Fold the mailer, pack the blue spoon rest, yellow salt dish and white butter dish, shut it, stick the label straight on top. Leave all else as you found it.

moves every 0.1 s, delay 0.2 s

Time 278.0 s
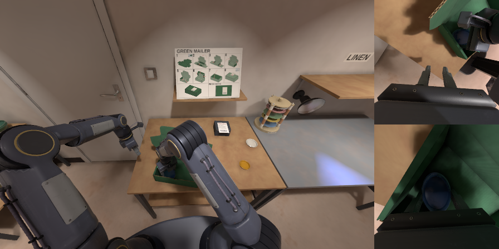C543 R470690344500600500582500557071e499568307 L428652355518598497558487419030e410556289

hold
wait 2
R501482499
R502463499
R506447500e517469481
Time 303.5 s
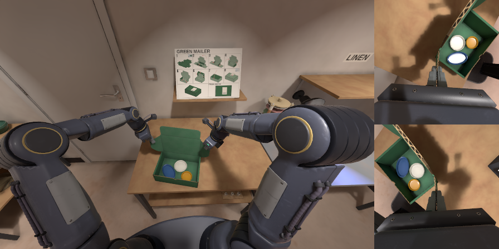C543 R525641355478595522574501568002e549536283 L450643367528595513546499411002e414554291

R483505494498544499500 L515499490499455501500
R484505497499542500500 L515499492499457501500
R485505499499538500500e438517491 L514499495499462501500
R488505500499529500500e450518495 L511499497499470501500
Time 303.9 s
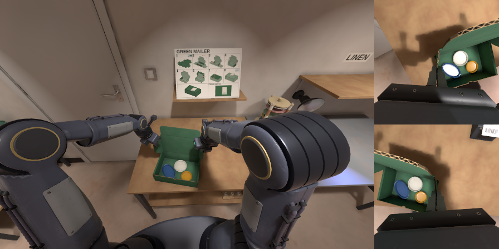C543 R519641352496595530599500512002e529536275 L455643363513595527590500457002e425545284

R491505500499520500540 L507499499499480500540
R496505499499508500540 L503499499499491500540
R500505498499496501540 L498499499499503500540
R506505497499481501540 L493499500499519500540
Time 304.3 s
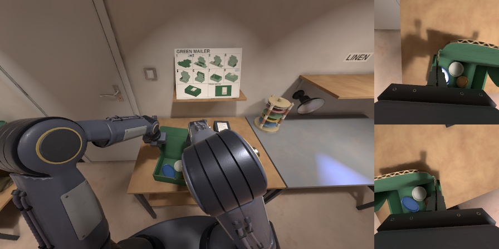C543 R514641353510595528594499467002e508542271 L459643361500595530600500500002e438542283

R511502498500471501540 L490499501499529500535
R509499497500477501530 L493499500500523499500
L498499499
R500499499500498500500
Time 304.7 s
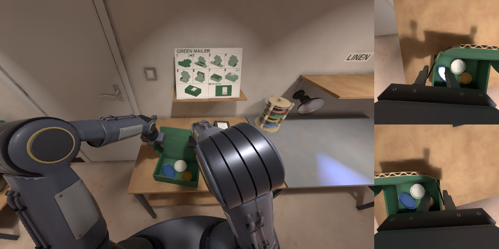C543 R517643352502596529600500494042e522537274 L456643362507596528597500474042e430544283

hold
R500499499
hold
hold
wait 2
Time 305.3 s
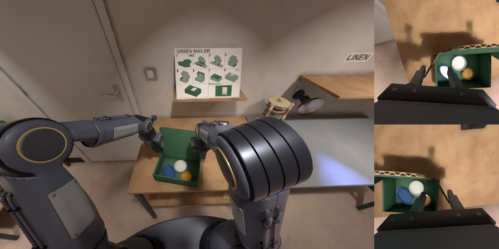C543 R517643352500596529600500498055e522537274 L456643362509596528595500470055e429544283

hold
R501500499
L501500499
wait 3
R502482499500495500500 L498482500499504500497
R504463499500489500503 L495466503497507497500
R506449497500480500500 L487465510489503488474
R508446495499473499505 L480480517480497479460
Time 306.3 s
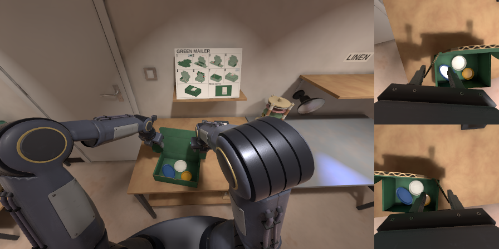C543 R518638351499596529600500502055e528535270 L456638362510596527594499467055e427543281

R508445494498467498500 L477495523474493474460
R507445495498462498500e548499492 L479506523474492474467
R496458505498460498500e516501507 L489518514482494482500
R483471518498460498505 L499525505491496490500
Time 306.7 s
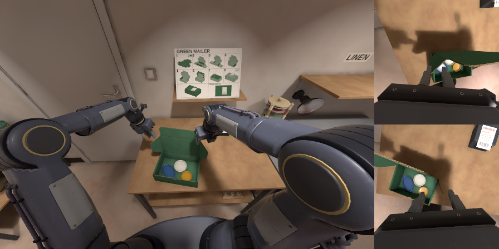C543 R520619350491596526594500535060e545533265 L449631368533594505591469474018e420552291

R470486531498462497500 L503519500497498496500
R465497538499467498500 L501508500
R462503541499468498500
R464505540499469499500
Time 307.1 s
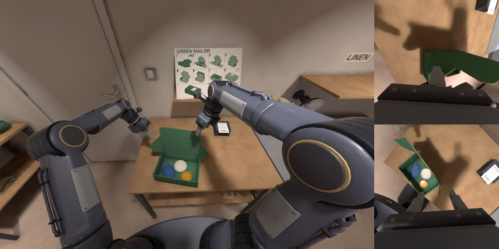C543 R514606357482597516562499579065e544534273 L447639372549587492585450486000e416563302

R471509532499475500500
R480512522499482500503
R489509510500491500500 L501499498
hold
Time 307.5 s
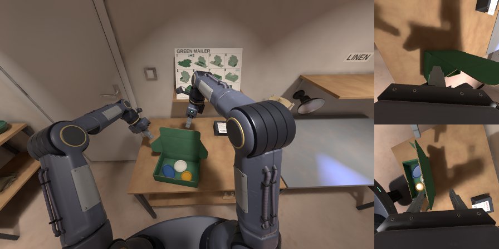C543 R499609373479598504521500598065e530544296 L447639372549587492586450486000e416564302

R500499499
hold
hold
hold
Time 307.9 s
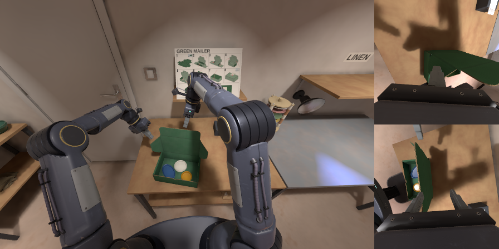C543 R497611375479598503516500599068e529545298 L447639372549587492586450486000e416563302

hold
hold
hold
R501498499
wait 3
R500505495
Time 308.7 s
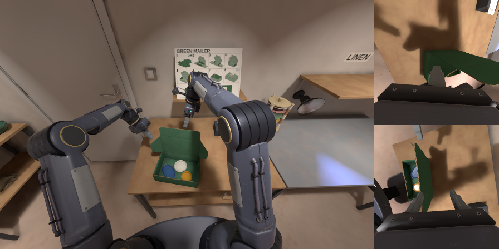C543 R498611376479598503516500599068e529545298 L447639372549587492586450486000e416563302

R499510491
R499509492
R500505496e496500498
R500502493
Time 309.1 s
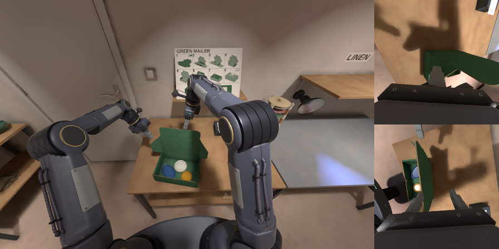C543 R497613373479598503516500599068e529544296 L447639372549587492586450486000e416563302

R499503487
R498504483
R498506482500500500507
R498510480
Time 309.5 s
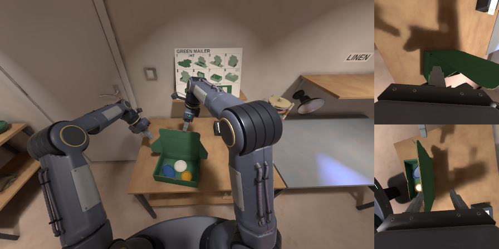C543 R496614370479598503516500599068e529542293 L447639372549587492586450486000e416564302

R498515480501500499513
R498525482501500499500
R499535486
R500542490
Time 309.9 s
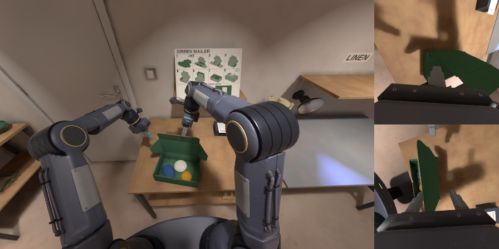C543 R495617362479598502516501599079e531540289 L447639372549587492586450486000e416564303

R500539492502500499497e492502502
R500530496e491503504
R501522500502500500482e493504506
R501517501
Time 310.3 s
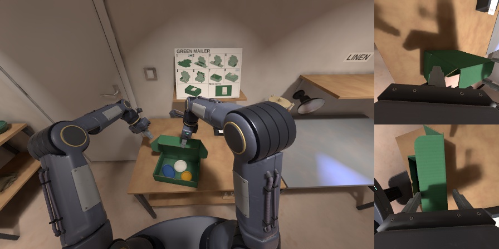C543 R494631358480598502516501599081e530540289 L447639372549587492586450486000e416564302

R501514500501500500468
R501513500
R501513500500500500483
R502512502
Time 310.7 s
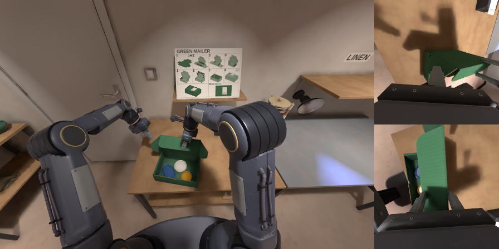C543 R495638359479598503516500599049e528542292 L447639372549587492586450486000e416564302

R502511504500500500488
R502509506
R501507506500500500490
R502505506500500500488
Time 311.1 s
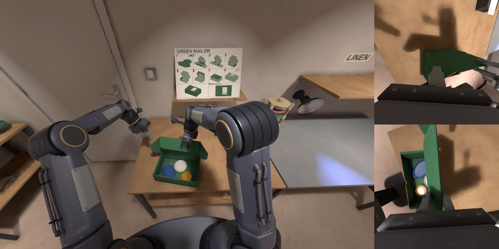C543 R495642361479598503516500599027e527543294 L447639372549587492586450486000e416564302

R501504505
R501502503
R501501501500500500525
R500496497
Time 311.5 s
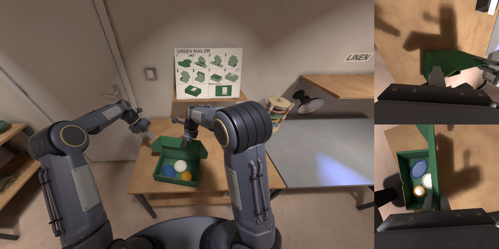C543 R495643363479598503516500599015e526545296 L447639372549587492586450486000e416564302

R500492494500500500540
R499487492500500500540
R500485492500500500540
R500490495500500500539
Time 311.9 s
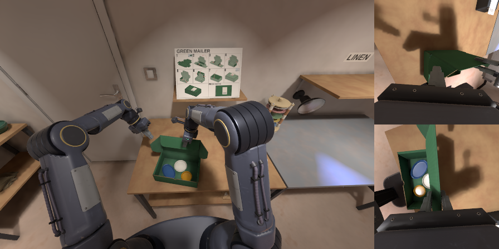C543 R495642362479598503517500599028e527544295 L447639372549587492586450486000e416564302

hold
hold
hold
hold
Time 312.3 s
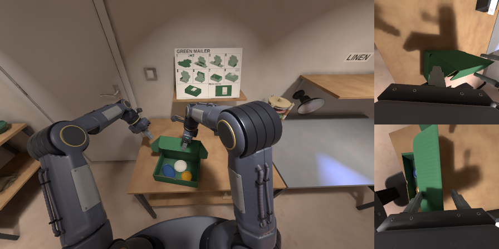C543 R495638360479598503517501599075e528542293 L447639372549587492586450486000e416564302

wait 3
R500500499
hold
hold
R501483497500501500505
R504467494499504501494
R518465493496515503500e514490484
R533476493491527506479e518492489
R543489495488534508500e521495495
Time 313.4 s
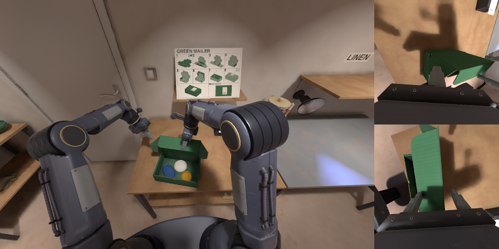C543 R495632359479598503518501598075e530541290 L447639372549587492586450486000e416564302

R546496497487537509475e522497499
R546499497486537509500e520499501
R544500497486537509484e518499502
R541503498487537508500e515500503
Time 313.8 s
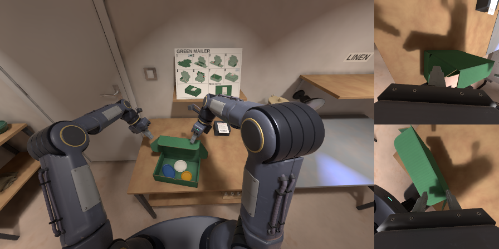C543 R511626358470595500557518580040e538538286 L447639372549587492586450486000e416564302

R536508499487538508485e511501504
R522518499487537508500e503504509
R509527499487535508491e497506514
R500529499490529507500e494506515
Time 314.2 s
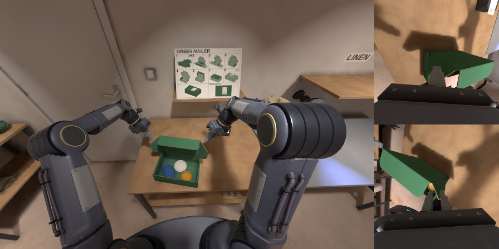C543 R527627357458591501585539535010e545538287 L447639372549587492586450486000e415564302

R499524499492523505500
R499513499496513503500
R500505499498505501500
hold
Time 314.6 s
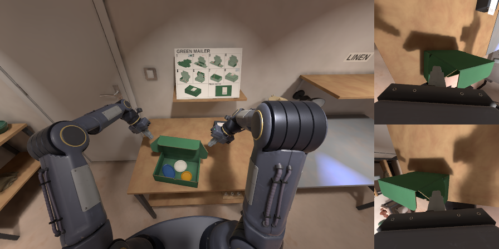C543 R529639357451587508586550487000e543540292 L447639372549587492586450486000e416564302

hold
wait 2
R499499499
R499498499
hold
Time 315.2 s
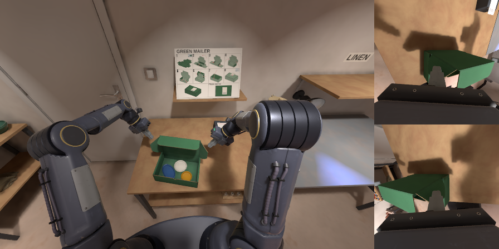C543 R529640357451587508585550486000e543540293 L447639372549587492586450486000e416564302

hold
hold
R488500501 L512499495
R476500502 L523499492500501500500
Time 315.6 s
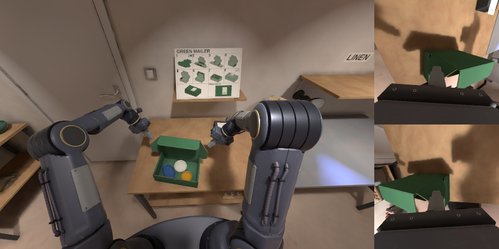C543 R529639357451587508585550486000e543540292 L447639372549587492586450486000e416564302

R475500502 L524499492
R483500501 L517501495
R487500500 L513501496
R489502498 L511502493
